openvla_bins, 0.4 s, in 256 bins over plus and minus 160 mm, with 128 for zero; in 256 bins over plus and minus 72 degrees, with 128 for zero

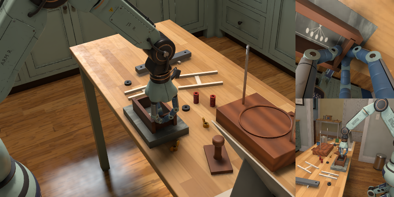R 47 60 1148, 8 79 60, 42 52 -74, 4, tips 0 -13 146, 6 6 144, -5 6 144. Base. Camera 779, -8 -82 -57

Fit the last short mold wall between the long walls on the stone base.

128 127 127 128 128 128 23 128 120 130 136 133 131 120 133 131 128 128 128
